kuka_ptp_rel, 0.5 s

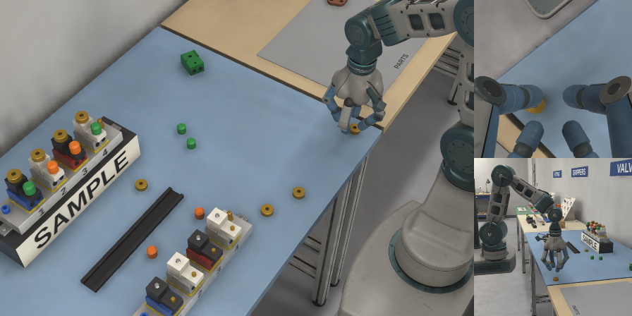R joints 85 -71 6 128 -1 46 -22, 359 -236 61, 0 1 -100, 99 14 0, 35, tips 0 -27 158, 27 0 157, 0 27 158, -27 0 157. Torso joints 576. Base. Camera -19 742 1149, 37 -52 -77, -82 -57 0

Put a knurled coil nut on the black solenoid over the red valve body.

PTP_REL {A1 1.54, A2 2.58, A3 2.56, A4 -1.31, A5 0.17, A6 -1.13, A7 -9.45}
